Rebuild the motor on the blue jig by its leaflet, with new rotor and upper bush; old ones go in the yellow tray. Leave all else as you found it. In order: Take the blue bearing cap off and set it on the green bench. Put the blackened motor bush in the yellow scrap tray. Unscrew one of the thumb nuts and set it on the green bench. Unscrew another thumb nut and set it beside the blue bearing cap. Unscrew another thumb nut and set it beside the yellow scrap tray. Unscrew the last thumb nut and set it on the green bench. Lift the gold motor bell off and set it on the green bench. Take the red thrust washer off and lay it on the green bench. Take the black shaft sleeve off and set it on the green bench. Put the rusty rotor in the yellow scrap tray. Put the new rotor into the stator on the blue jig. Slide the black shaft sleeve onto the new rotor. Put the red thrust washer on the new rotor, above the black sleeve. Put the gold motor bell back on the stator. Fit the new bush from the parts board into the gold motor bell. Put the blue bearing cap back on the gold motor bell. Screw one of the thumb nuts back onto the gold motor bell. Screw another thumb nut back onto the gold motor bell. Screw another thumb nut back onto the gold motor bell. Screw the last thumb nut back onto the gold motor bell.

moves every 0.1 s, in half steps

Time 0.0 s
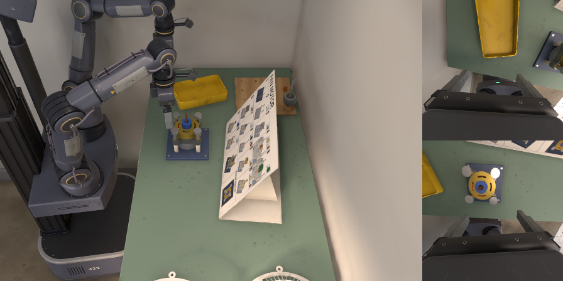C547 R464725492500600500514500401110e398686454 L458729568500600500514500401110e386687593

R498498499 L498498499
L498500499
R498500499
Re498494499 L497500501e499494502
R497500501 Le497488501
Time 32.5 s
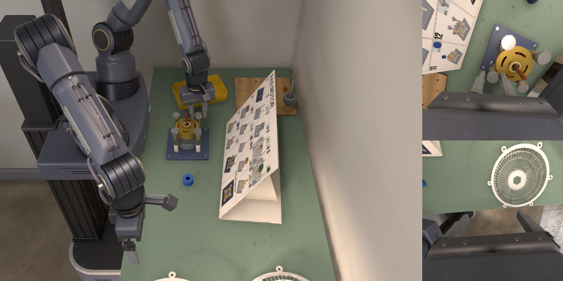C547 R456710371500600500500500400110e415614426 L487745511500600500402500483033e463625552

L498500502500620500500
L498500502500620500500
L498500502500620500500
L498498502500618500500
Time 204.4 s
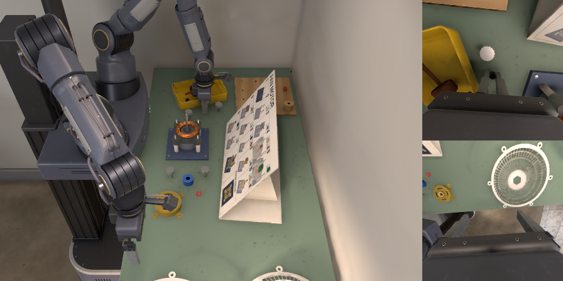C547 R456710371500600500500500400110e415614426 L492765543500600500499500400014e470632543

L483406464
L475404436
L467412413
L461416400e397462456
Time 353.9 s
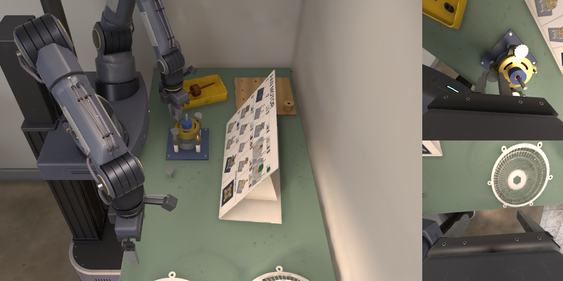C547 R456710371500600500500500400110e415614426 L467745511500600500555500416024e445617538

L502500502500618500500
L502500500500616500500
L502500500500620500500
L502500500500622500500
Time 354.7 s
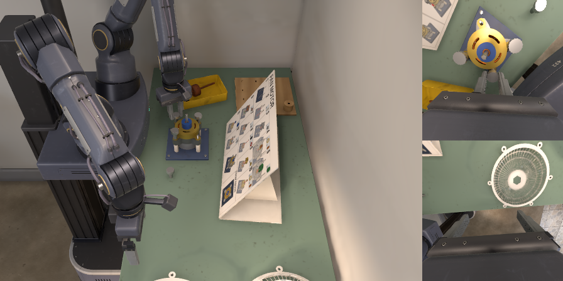C547 R456710371500600500500500400110e415614426 L467745511500600500407500464024e458622554

L500500498500622500500
L500500498500622500500
L500500498500618500500
L500500498500616500500
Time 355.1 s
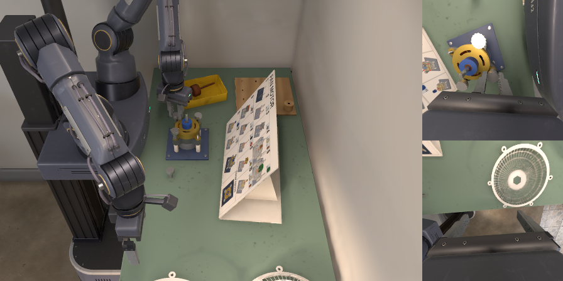C547 R456710371500600500500500400110e415614426 L468745511500600500414500551024e465626560

L498500498500620500500
L498500500500620500500
L498500500500620500500
L498500500500620500500
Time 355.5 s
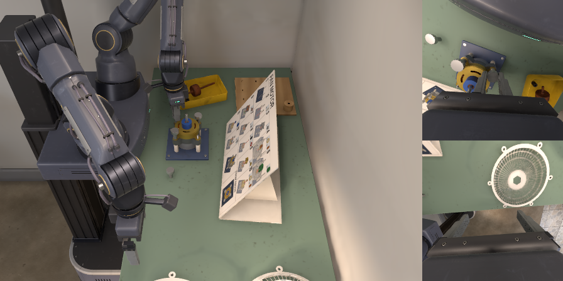C547 R456710371500600500500500400110e415614426 L468745511500600500485500599024e470631566

L498500500500620500500
L498500500500620500500
L498500502500622500500
L498500502500612500510
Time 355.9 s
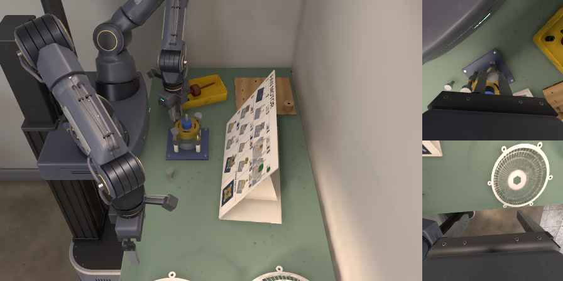C547 R456710371500600500500500400110e415614426 L468745511500600500569500572024e475637571

L500500502500580500509e519526516
L500500502500544500500
L498500502500518500500
hold
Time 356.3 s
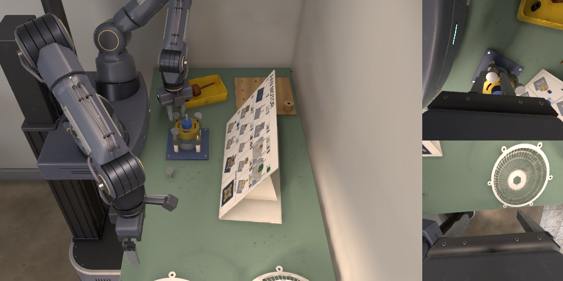C547 R456710371500600500500500400110e415614426 L468745511500600500592500539033e478640573

hold
L497498504500500500500
hold
hold
hold
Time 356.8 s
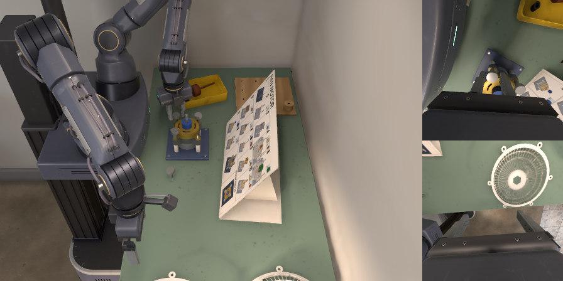C547 R456710371500600500500500400110e415614426 L468745511500600500592500539033e477640573

L498500502500464500500
L498500502500428500500
L498498500500404500500
L498498502500388500500
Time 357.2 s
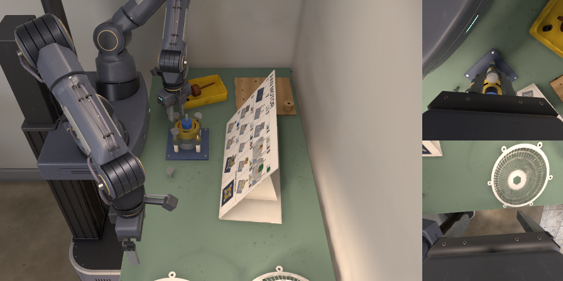C547 R456710371500600500500500400110e415614426 L468745511500600500566500575033e475637571

L500498502500382500500
L498500502500382500500
L498500502500380500500
L498498502500378500500
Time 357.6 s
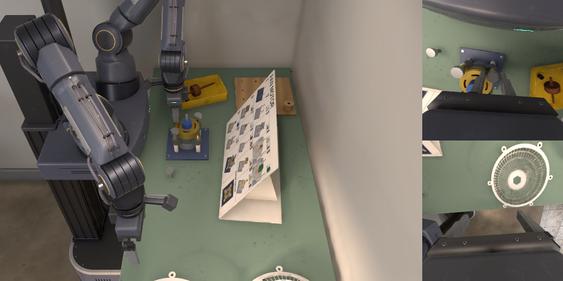C547 R456710371500600500500500400110e415614426 L468745511500600500483500599033e470631565

L500498502500380500500
L498498502500378500500
L498498502500380500500
L498498502500380500500e477482475
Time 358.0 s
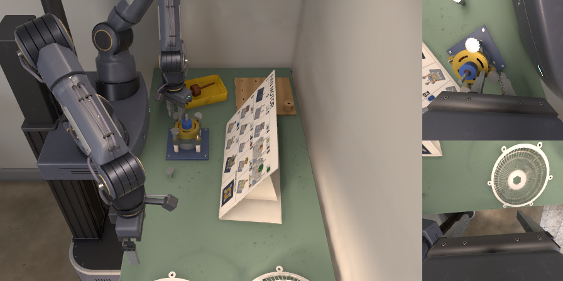C547 R456710371500600500500500400110e415614426 L468745511500600500412500548033e464625560

L498500502500382500500
L498500502500382500500
L498498502500380500500
L498498502500380500500
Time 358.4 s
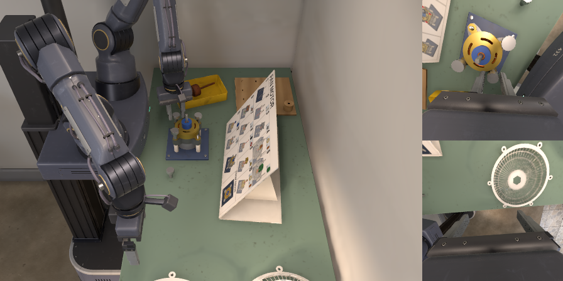C547 R456710371500600500500500400110e415614426 L468745511500600500408500462033e459622554

L498500502500380500500
L498500502500378500500
L498498502500380500500
L499498504500382500500
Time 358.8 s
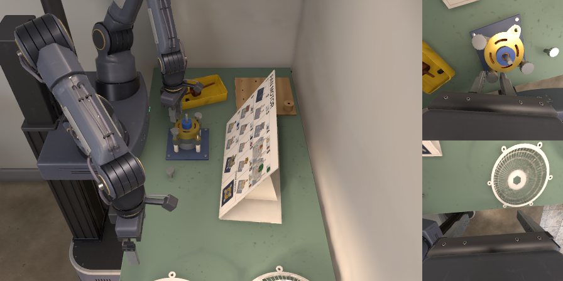C547 R456710371500600500500500400110e415614426 L468745511500600500472500404033e452619546

L500498502500380500500
L498500502500382500500
L498500502500384500500
L497500504500382500500
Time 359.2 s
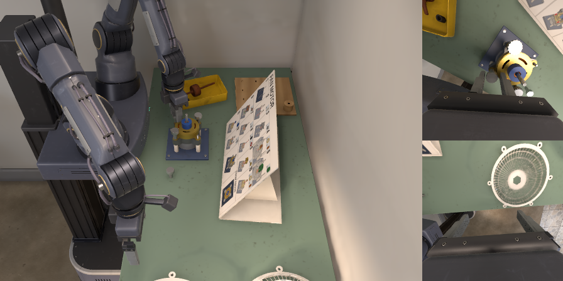C547 R456710371500600500500500400110e415614426 L468745511500600500558500419033e446617538

L497498504500380500500e472498470
L498498502500382500500
L498500502500382500500
L498500502500382498500
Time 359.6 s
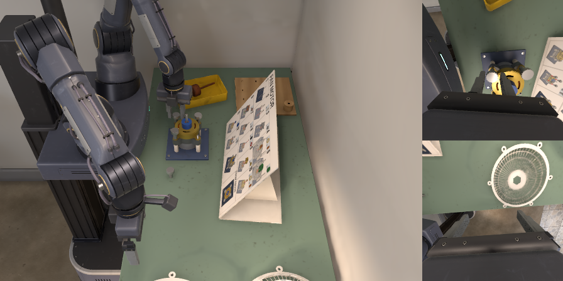C547 R456710371500600500500500400110e415614426 L468745511500600500600500494033e439617531

L498498502500380498500
L497498504500386500467
L499500504500418500500
L500500502500454500500
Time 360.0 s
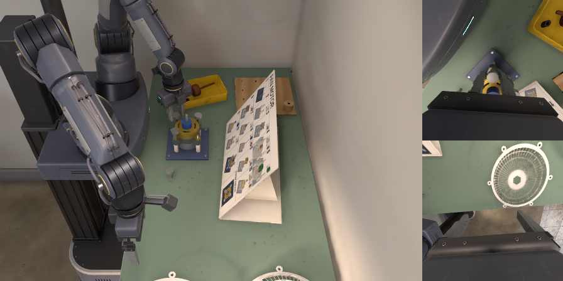C547 R456710371500600500500500400110e415614426 L468745511500600500575500566033e432618523

L500500500500482500500
L498500502
L500500502500500500500
hold
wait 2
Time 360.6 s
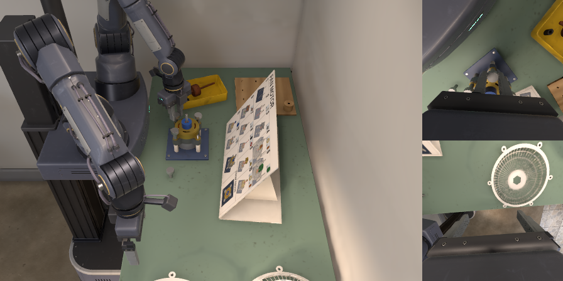C547 R456710371500600500500500400110e415614426 L468745511500600500569500573024e432618522

L498500502500536500500
L498500502500572500500
L500500502500598500500
L500500502498612500500
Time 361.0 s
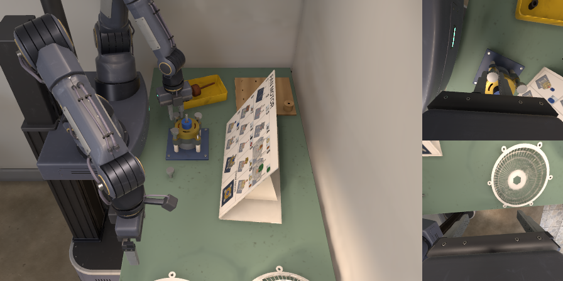C547 R456710371500600500500500400110e415614426 L468745511500600500597500524024e435617526

L500500502498618500500
L500500502500620500500
L500500502500620500500
L502500502500618500500
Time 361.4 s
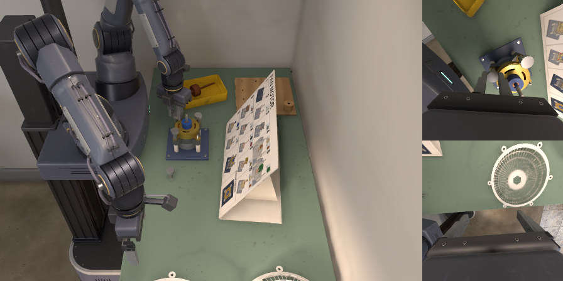C547 R456710371500600500500500400110e415614426 L467745511500600500580500439024e442617534

L502500502500618500500
L502500502500620500500
L502500502500620500500
L502500500500618500500e539510541
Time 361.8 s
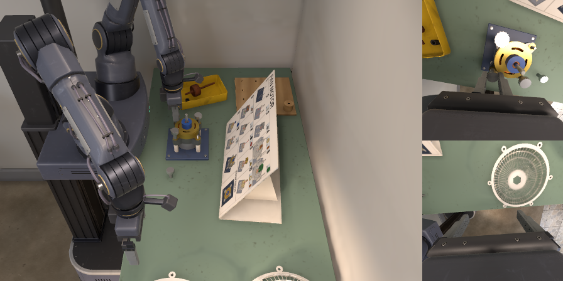C547 R456710371500600500500500400110e415614426 L467745511500600500502500400024e448617542

L502500500500618500500
L502500500500620500500
L502500500500620500500
L502500500500620500500
